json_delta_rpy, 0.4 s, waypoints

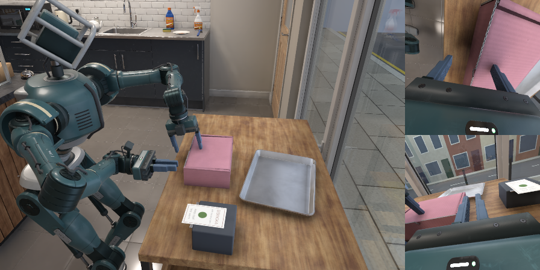R 468 -154 116, 100 2 4, 2 -100 0, 14. L 480 35 74, 23 1 -97, 97 2 23, 85. Base. Camera 681 -919 662, -13 87 -48, 99 15 0

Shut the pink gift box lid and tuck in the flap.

{"right": {"position": {"x": 2.3, "y": -6.0, "z": -2.6}, "rotation": {"roll": 2.0, "pitch": 1.0, "yaw": -0.5}, "grip": 0.48}, "left": {"position": {"x": -0.6, "y": 0.0, "z": 1.7}, "rotation": {"roll": 0.2, "pitch": 1.6, "yaw": -0.1}}, "base": {"forward": 0.1, "left": 0.0, "turn_left": 0.0}}
